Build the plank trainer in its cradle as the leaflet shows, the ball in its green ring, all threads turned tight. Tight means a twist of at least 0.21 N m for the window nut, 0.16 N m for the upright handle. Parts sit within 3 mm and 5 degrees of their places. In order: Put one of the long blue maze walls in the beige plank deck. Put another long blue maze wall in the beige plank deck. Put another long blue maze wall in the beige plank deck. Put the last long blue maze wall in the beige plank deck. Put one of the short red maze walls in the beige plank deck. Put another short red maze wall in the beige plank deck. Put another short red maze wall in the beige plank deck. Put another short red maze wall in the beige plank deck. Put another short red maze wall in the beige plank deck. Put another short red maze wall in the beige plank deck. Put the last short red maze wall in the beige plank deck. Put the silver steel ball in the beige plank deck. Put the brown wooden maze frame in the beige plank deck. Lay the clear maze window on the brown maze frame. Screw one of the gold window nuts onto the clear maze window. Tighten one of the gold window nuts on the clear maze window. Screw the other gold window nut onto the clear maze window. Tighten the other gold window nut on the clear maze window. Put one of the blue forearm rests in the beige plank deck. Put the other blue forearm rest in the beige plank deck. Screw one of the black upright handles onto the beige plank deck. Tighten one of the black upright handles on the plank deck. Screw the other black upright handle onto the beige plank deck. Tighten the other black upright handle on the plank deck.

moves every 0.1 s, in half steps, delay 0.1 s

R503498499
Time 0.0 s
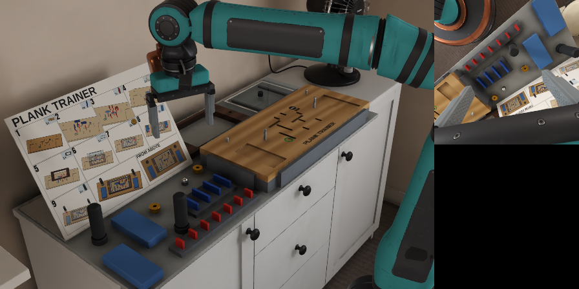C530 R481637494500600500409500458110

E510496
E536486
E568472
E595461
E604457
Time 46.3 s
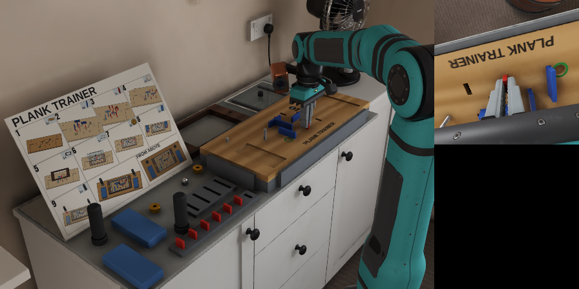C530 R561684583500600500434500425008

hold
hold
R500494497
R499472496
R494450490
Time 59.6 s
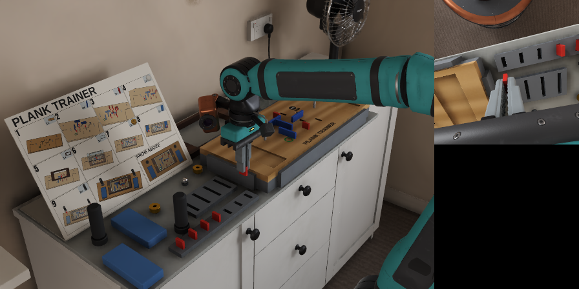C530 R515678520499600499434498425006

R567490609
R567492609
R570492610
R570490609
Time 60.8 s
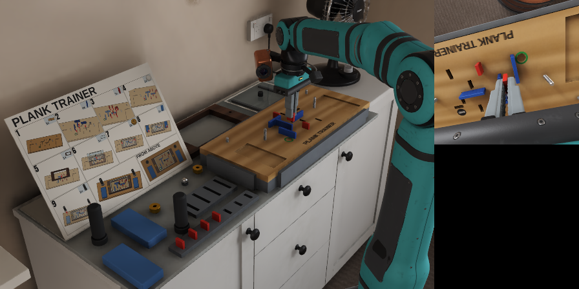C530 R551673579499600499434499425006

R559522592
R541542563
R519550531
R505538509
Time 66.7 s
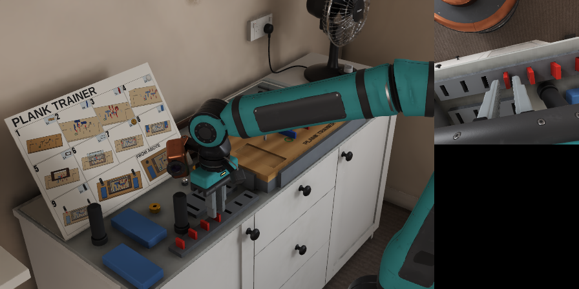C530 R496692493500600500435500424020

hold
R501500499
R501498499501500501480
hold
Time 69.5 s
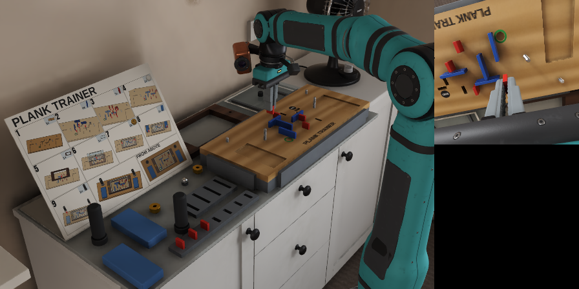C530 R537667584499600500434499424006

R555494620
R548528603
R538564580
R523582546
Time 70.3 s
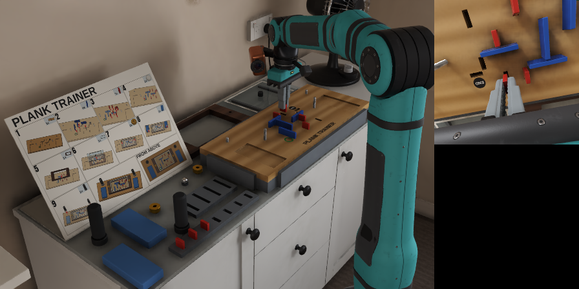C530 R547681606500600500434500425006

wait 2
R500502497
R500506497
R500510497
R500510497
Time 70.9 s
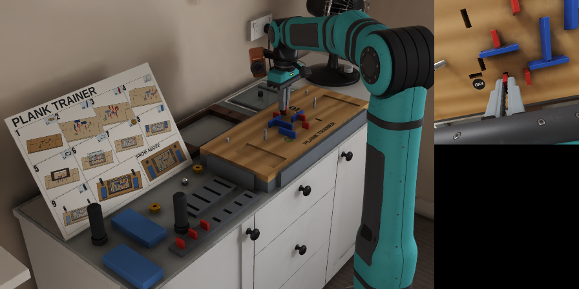C530 R547682606500600500434500425006

R500510497
R500512500
R500510500
hold
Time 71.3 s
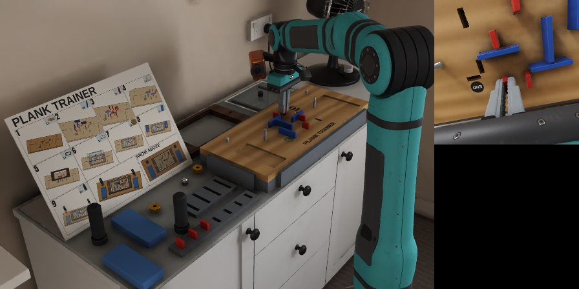C530 R547684606500600500434500425006

hold
R500498497
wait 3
R502498499500500500510
R500498500500500500509
hold
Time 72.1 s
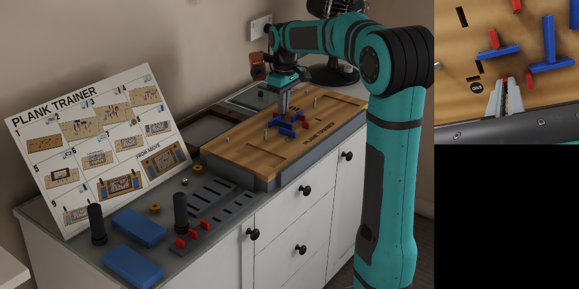C530 R547685606500600500434500425014

hold
R500488497
R500464494
R495440486
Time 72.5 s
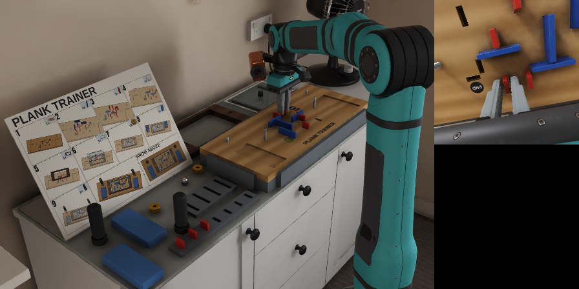C530 R547685606500600500434500425015

R482424462
R469430434
R457456408
R451484392
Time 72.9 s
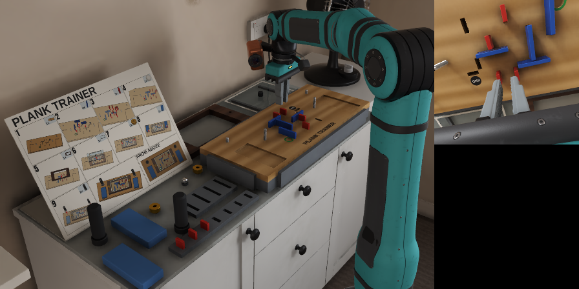C530 R544672598500600500434500425015

R446504385
R445508384498500501505
R444508384
R445508383
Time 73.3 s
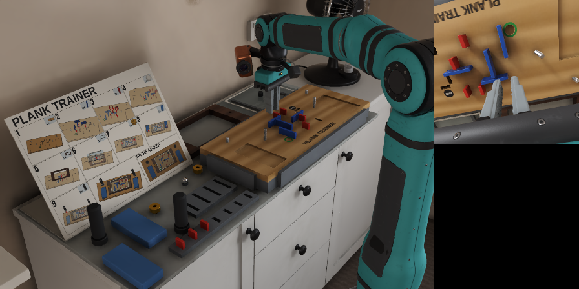C530 R536672581500600500434500425020

R445506383
R445506383
R447508384
R447508385
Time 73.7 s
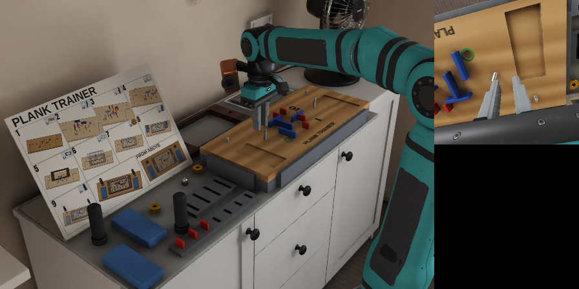C530 R525674560500600500434500425020

R445508383
R445508383
R445508383
R446508383
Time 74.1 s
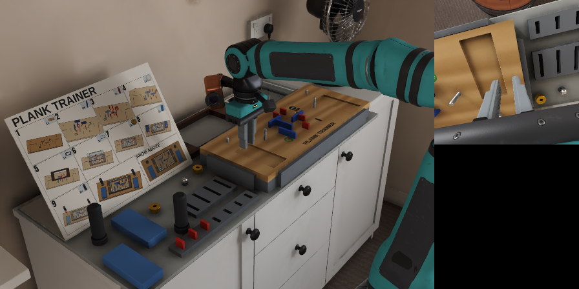C530 R516675539500600500434501425020

R446506383
R446508383
R446506383
R445508384498500501500
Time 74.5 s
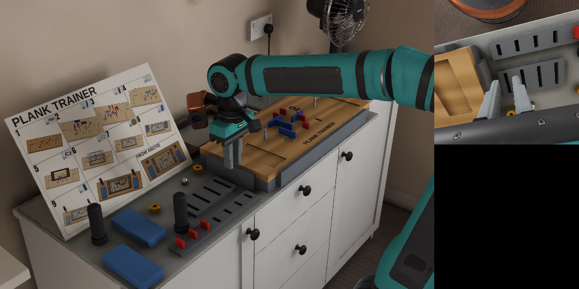C530 R506677518500600501434501425020

R445508384
R445512386
R449524391
R455540407
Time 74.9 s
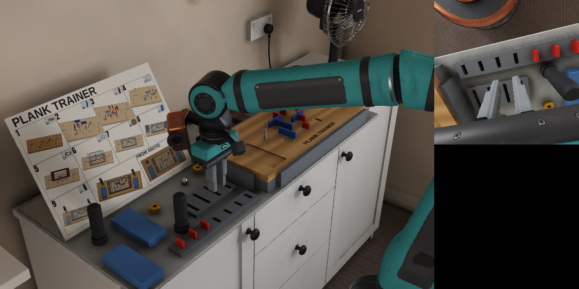C530 R496679498500600501434501425020

R472552440
R487552472
R498536491498500501500
hold
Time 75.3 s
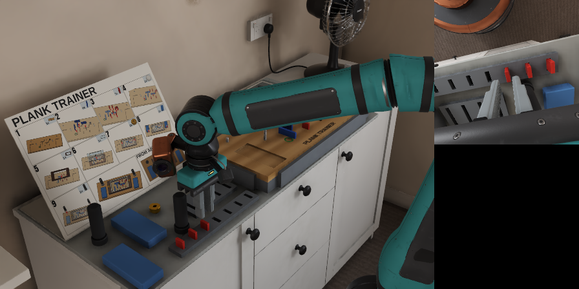C530 R490687485500600500434501424020

hold
hold
R500510500
R500520500
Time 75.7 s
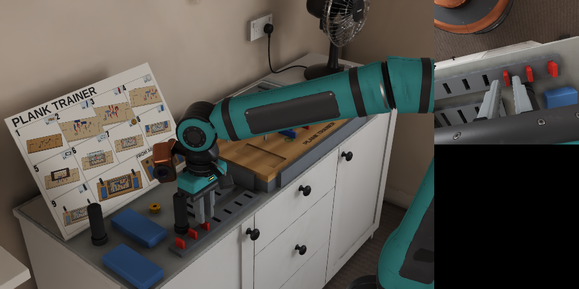C530 R490689485500600500435500424020

R500528500500502500500
R500524500
R502516499
hold
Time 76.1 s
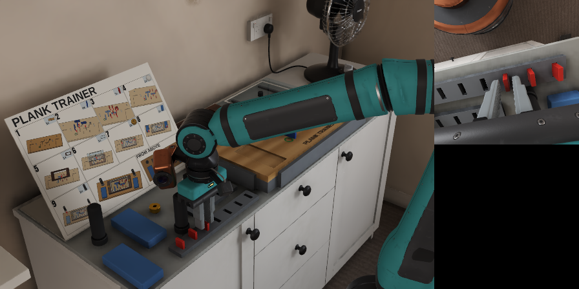C530 R490694485500600500434500425020

hold
R501498499500500500480
hold
hold
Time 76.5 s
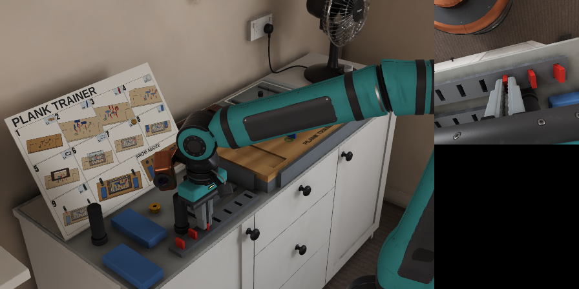C530 R490694485500600500434500425006

hold
R501494499
R501470501
R508442509
R528430534
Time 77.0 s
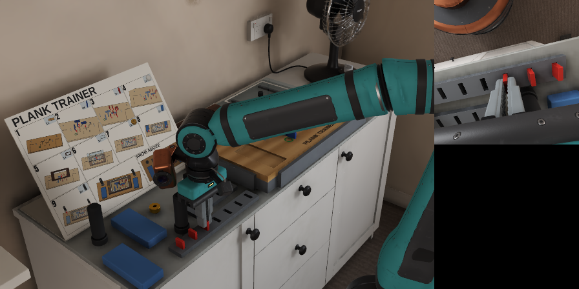C530 R490690486500600500434500425006

R550438562
R567460585
R574476598
R577486603
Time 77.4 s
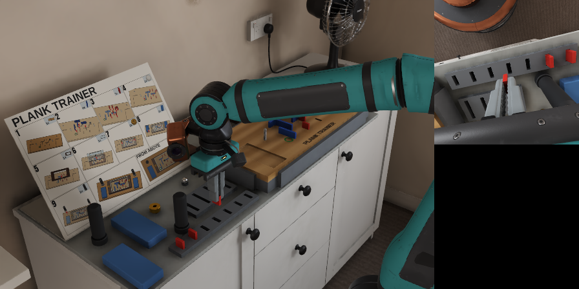C530 R498682497499600499434499425006

R580488603
R579488601
R579488601
R577488603
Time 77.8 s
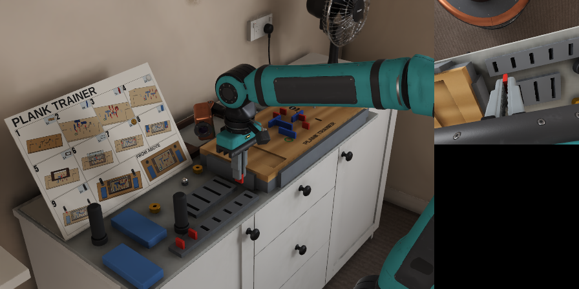C530 R512680516499600499434498425006

R580488603
R579488604
R580488603
R579488603
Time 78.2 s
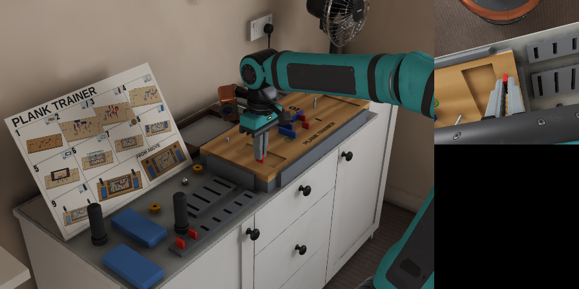C530 R526678534499600499434499425006

R579488603
R579488603
R579488604
R580488602
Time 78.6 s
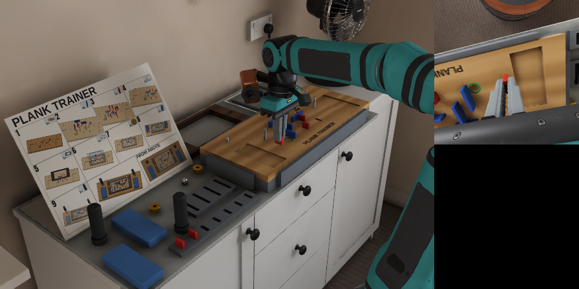C530 R540676553499600499434499425006

R580488602
R579490601
R579488604
R578490604
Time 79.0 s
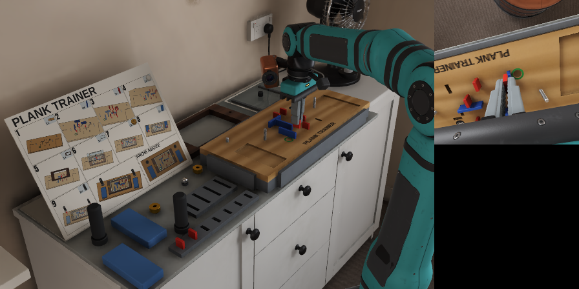C530 R554674571499600499434499425006

R577490602
R576504598502498499500
R569518589
R546540560
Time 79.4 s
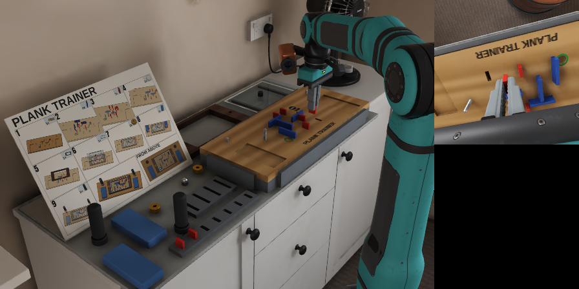C530 R568674590499600500434499425006

R523550530
R506538508
hold
hold
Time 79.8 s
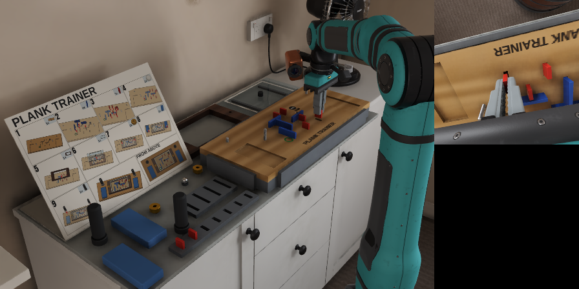C530 R572681596500600500434500424006

hold
R499500498
R499504498
R500508497
R500510497
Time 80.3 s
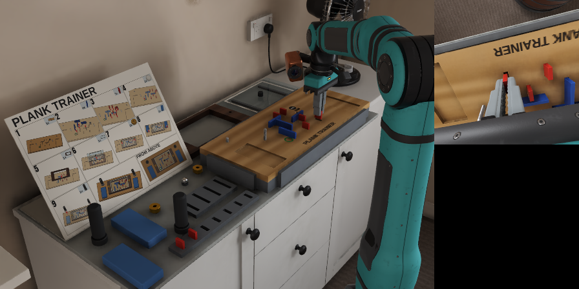C530 R572682596500600500434500424006

R500512497
R499512498
R499516498
R500498500
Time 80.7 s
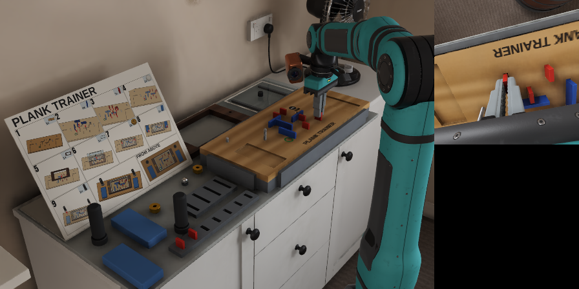C530 R572683596500600500434500425006

R500496500
hold
hold
hold
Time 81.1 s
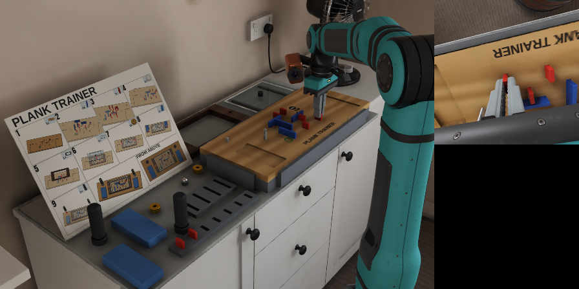C530 R572683596500600500434500425006

hold
R499496499
R499500499
R499504499
R499508499
R499510498500502500500
hold
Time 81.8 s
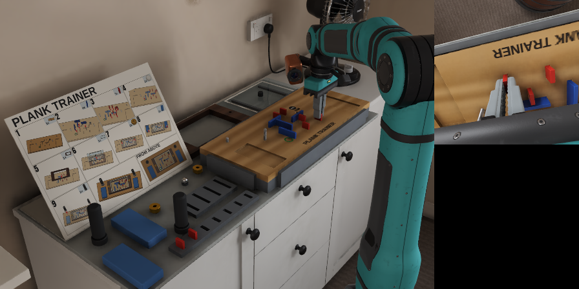C530 R572684596500600500434500425006

hold
hold
R500498497
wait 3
R499498499500500500510
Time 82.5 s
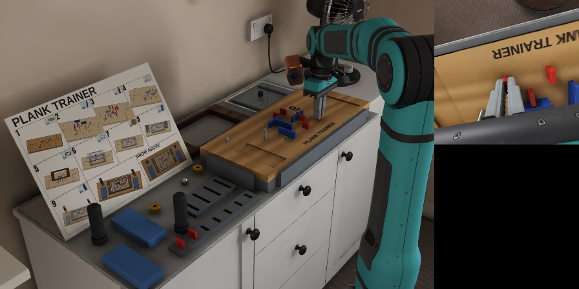C530 R572684596500600500434500425006

R499498499500500500509
hold
hold
R500490497
R497466494
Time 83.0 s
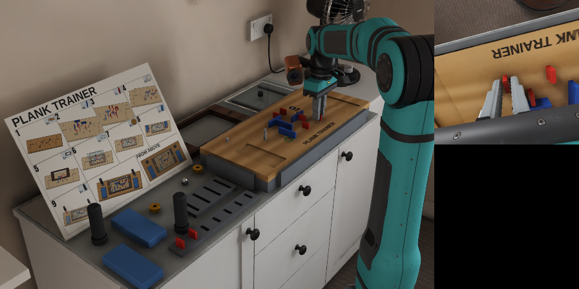C530 R572685596500600500434500425015

R489444485
R468442456
R446458428
R430482404
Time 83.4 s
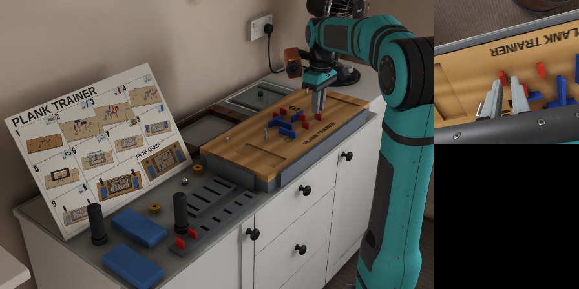C530 R570677593500600500434500425015

R423498397
R420508394
R421510393500498500505
R421510393
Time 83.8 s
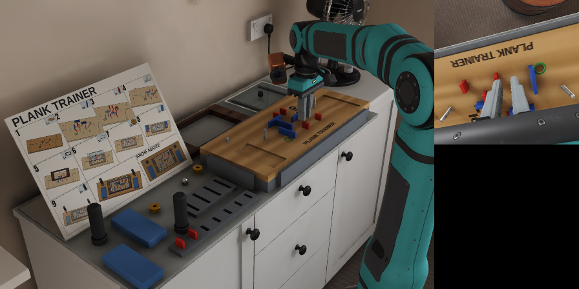C530 R557676576500600500434500425015

R422510392
R421512393
R422512395
R422510395
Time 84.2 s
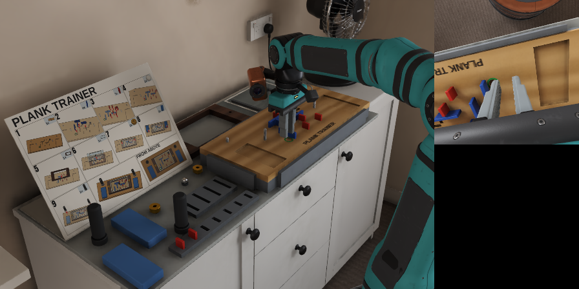C530 R543678556501600501434501424020

R422510395
R422510392
R421512393
R421510394
